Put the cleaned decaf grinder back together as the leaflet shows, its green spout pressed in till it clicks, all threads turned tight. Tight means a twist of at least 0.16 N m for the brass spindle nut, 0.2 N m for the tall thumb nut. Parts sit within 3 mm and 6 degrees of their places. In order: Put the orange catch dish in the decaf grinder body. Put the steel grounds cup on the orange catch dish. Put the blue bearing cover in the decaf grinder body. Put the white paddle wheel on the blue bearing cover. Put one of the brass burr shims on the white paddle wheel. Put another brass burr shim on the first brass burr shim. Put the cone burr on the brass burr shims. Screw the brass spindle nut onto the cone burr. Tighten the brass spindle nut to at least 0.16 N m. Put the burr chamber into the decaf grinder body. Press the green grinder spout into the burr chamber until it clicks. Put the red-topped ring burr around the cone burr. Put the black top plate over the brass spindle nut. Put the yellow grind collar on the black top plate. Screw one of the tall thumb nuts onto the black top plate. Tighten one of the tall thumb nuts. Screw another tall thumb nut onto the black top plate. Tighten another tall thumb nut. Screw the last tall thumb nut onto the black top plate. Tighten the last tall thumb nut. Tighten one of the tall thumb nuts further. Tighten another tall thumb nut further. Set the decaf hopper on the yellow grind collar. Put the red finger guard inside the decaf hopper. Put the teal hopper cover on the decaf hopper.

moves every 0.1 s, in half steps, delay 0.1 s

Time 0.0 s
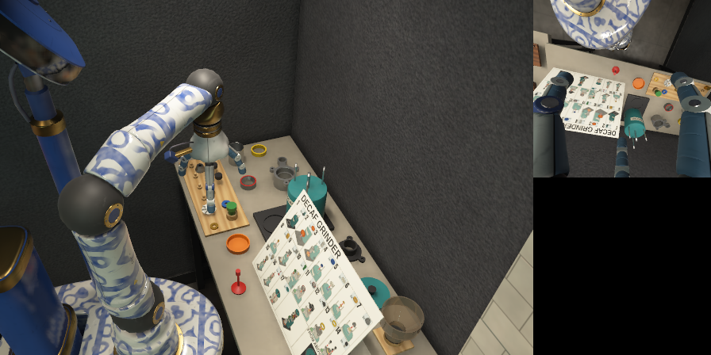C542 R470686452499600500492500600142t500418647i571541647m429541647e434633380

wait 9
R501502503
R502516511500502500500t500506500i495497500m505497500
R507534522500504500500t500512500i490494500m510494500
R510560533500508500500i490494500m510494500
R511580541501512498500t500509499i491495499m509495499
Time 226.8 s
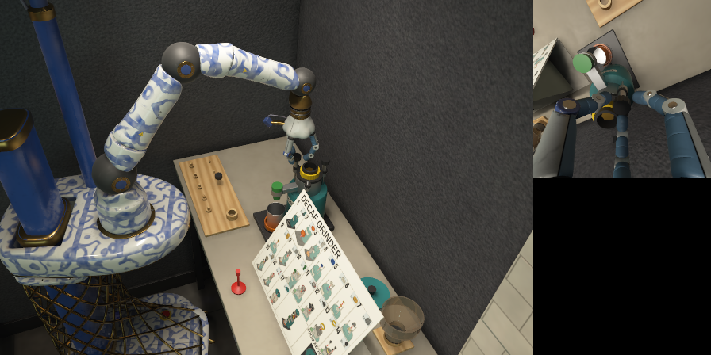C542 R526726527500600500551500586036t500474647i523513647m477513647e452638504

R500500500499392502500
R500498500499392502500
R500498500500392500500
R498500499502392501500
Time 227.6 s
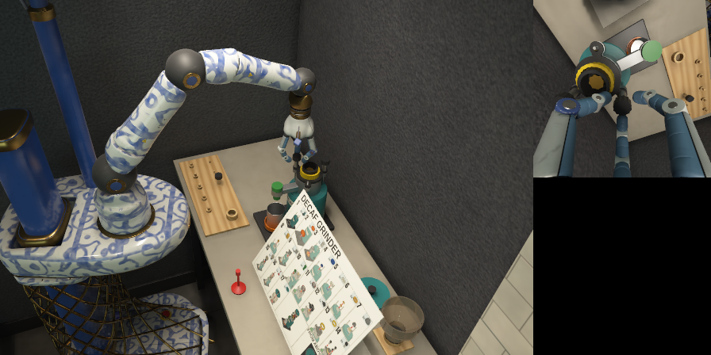C542 R526725527500600499414500551036t500474647i523513647m477513647e455638495

R500498500500496500500
hold
hold
Rt500503500i497499500m502498500
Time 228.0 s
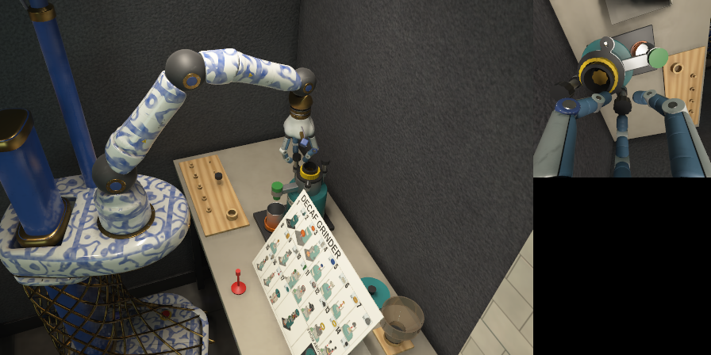C542 R526725527500600500409500541036t500474647i523513647m477513647e455638495

Rt500505500i495498500m504497500
Rt500505500i495498500m504497500
R499500502t500505500i495497500m505498500
Rt500505500i495497500m505498500
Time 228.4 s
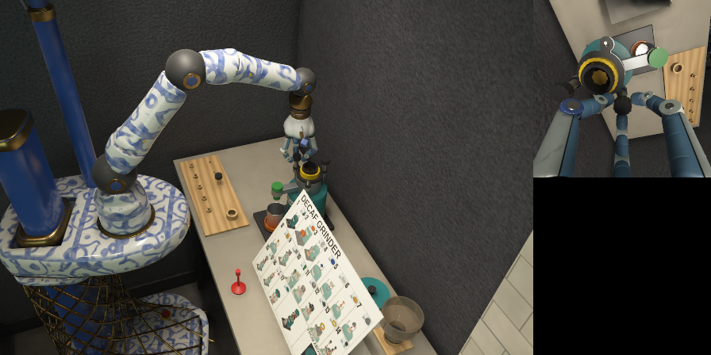C542 R526725527500600500409500541028t500478647i519511647m480511647e455638495

Rt500503500i498498500m505498500
Rt500500499i500500499m502499500
Rt500509496i489493494m510494495
Rt500516492i479488488m519489488
Rt500517492
R500498500500508500500
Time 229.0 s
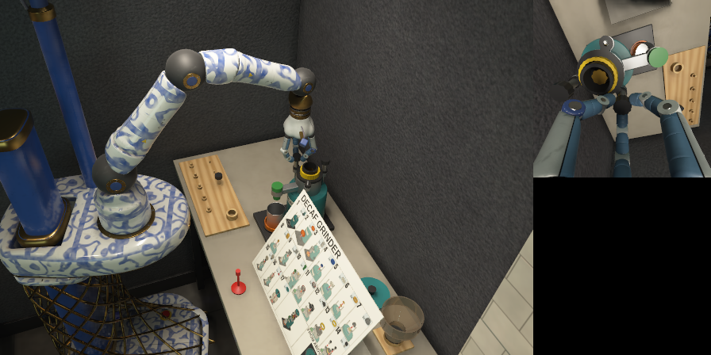C542 R525726527500600500409500541022t500481646i517510646m484509646e455638495

R500498500501546498500
R500498500501586498500t500515493
R500498500501608498500t500516492i479488488m518489489
R500498500500612500500t500518491i477487486m521487487
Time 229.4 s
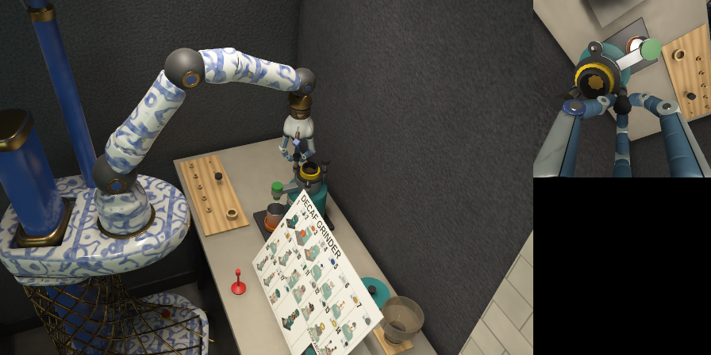C542 R526726527500600500427501568021t500481646i517509646m485509646e455638496

R500498500500612500500t500520489i474486483m523486484
R500498500501612498500t500521489i473485483m524485483
R500498500501612498500
R500498500501612498500
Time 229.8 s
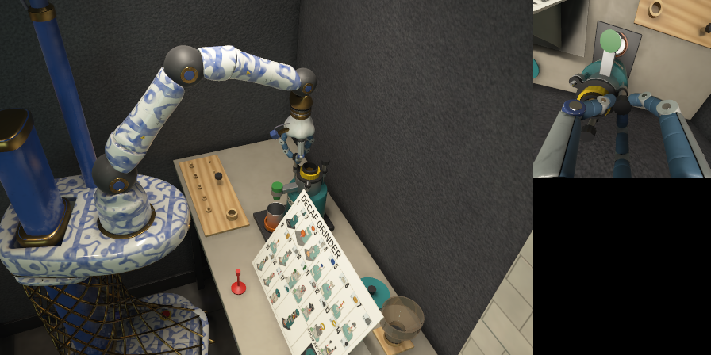C542 R526726527500600500499500600020t500482646i516509646m485509646e453638500

R500496500501612498500
R500496500501612498500e491504528
R502496501500612500500
R501496503498612499500
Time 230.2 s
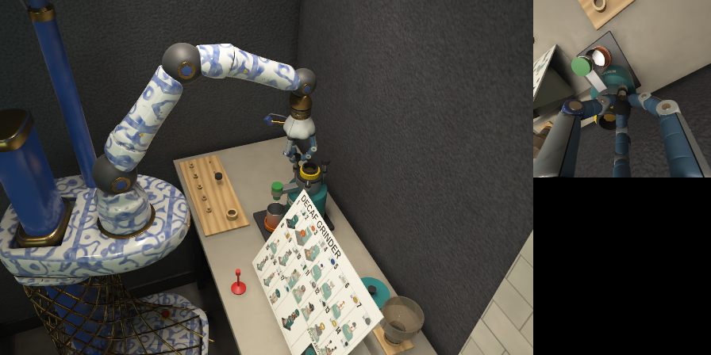C542 R526726527500600500573500569020t500482646i516509646m485508646e452639505

R500496500499612497500
R500496500499612497500
R502496501501612498500
R502496501501612498500
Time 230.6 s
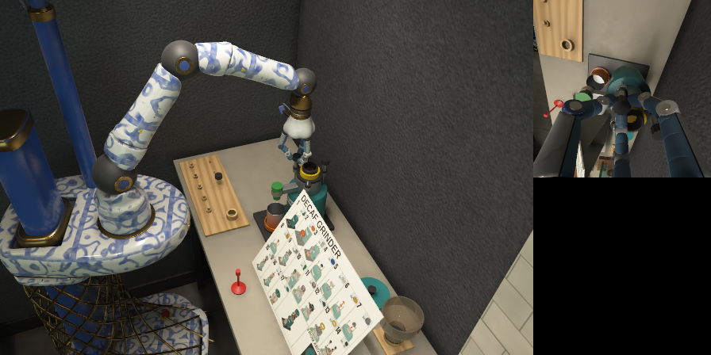C542 R526726527499600500600501494020t500481646i516509646m484508646e451640510

R502496501499610497500i476485483m526487483
R502496501499612497500
R502496501499612497500
R502496501499612497500e490510529
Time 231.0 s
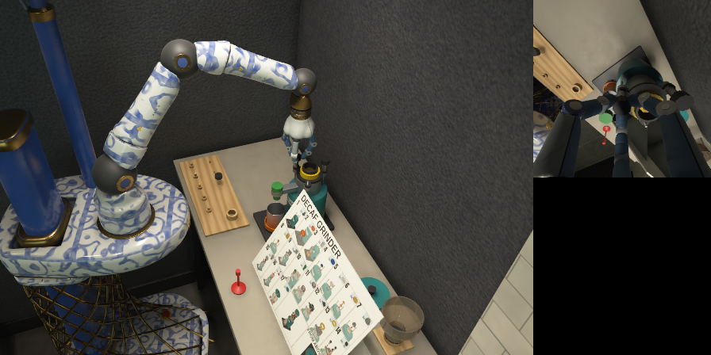C542 R526726527499600500564501423020t500481646i515509646m484509646e449641514

R502496501499612497500
R502494501499612497500
R502494501501612498500
R502494501501612498500
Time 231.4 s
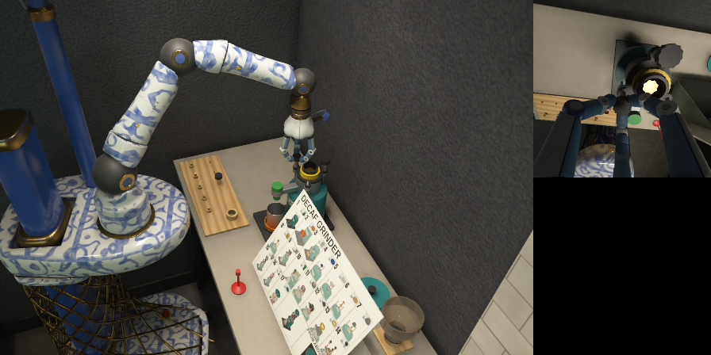C542 R526726527500600500488500401020t500482646i516510646m484509646e447644520

R503494499499612497500i475483483m526485482
R503494499499612497500
R503494499499612497500e494522532
R503494499501604498500
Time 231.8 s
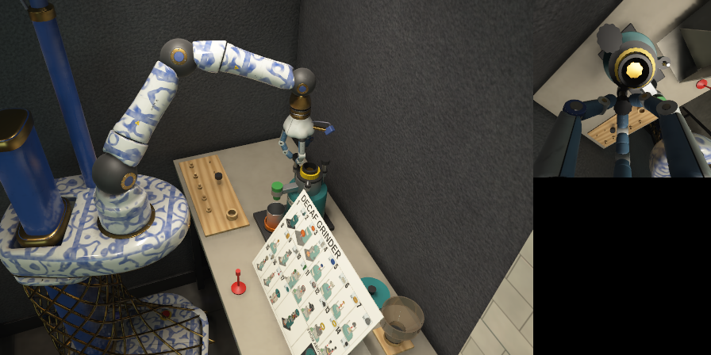C542 R526726527500600500419500441020t500483646i516510647m485510646e446646525

R503494499501566498500
R501494498500526500500
hold
Ri473484482m524484483
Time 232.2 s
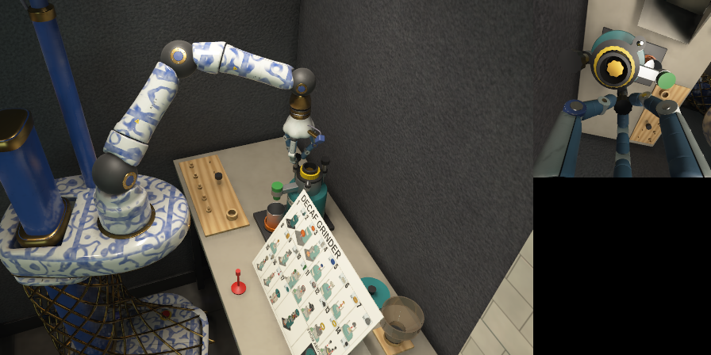C542 R526726528500600500401500488020t500483646i517509647m485510646e446649529

Rt500515493i479487488m519487488
Rt500505498i493495497m507495497
R501492498t500499500i501500500m500501500
R501490498t500499500m499501500
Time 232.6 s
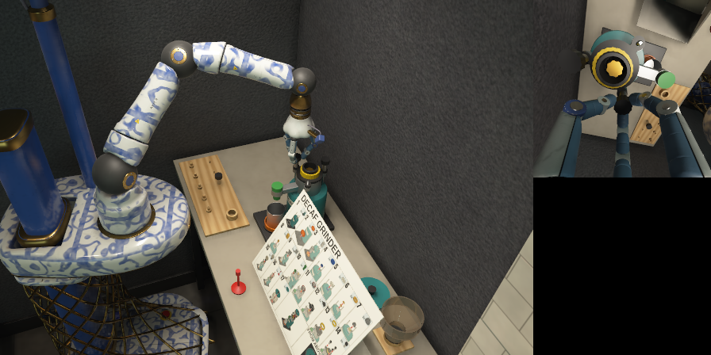C542 R526726528500600500401500488021t500482646i517510647m485510647e446650529

R501486498t500498499i501500499m499501499
R498474499500498500500t500498499i501500499m499501499
R494462501500494500500t500494500i504503499m496502499
R479458510500482500500t500493501i506504500m493503500
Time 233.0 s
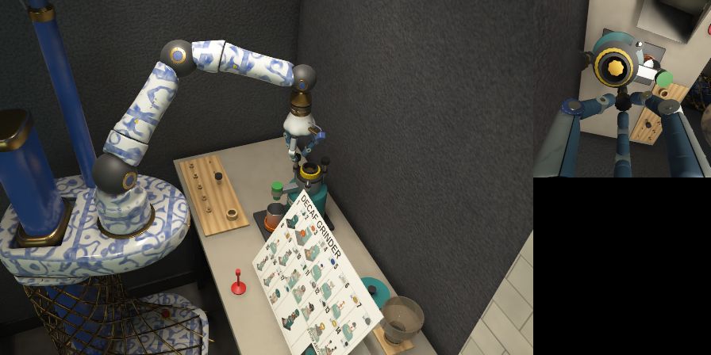C542 R526723527500600500401500487025t500480646i519510647m483512646e445649528

R461464520500466500500t500494501i505503500m494502500
R440486530499444502500
R425512537499428502500t500498500i501501500m498500500
R420532541499420502500
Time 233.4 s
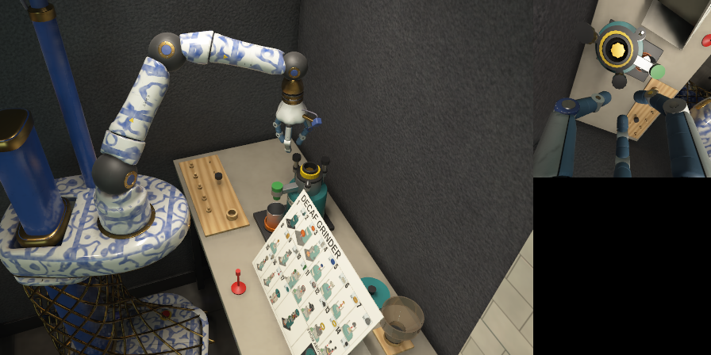C542 R518716531501600500407501463038t500473647i524514647m477514646e438642526

R421540539499416502500
R424548539499416502500
R425552537499416502500
R426554535499414502500
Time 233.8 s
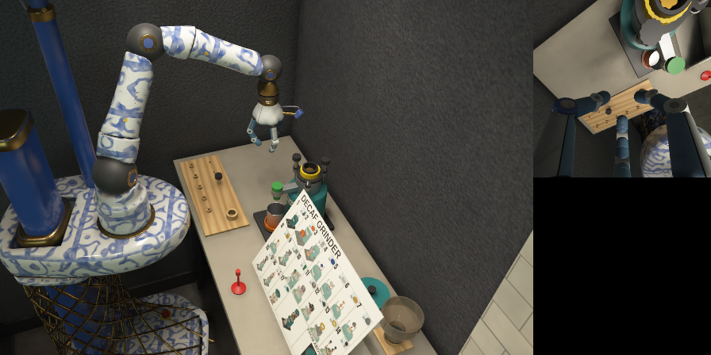C542 R504723539501600500438500422040t500472647i525514647m476514646e427635522

R429556535501414503500e477490492
R432560534501416503500
R432562534500416500500
R433562533500416500500
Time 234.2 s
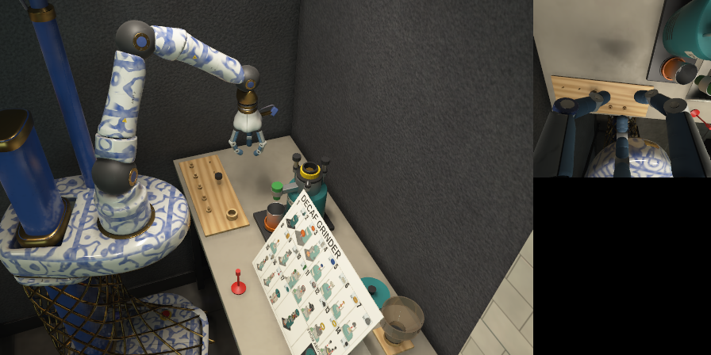C542 R486737547500600500504500400040t500472647i525514647m476514646e422633520

R435564534501416503500
R438568533501416503500
R440570530500418500500
R445570526500422500500
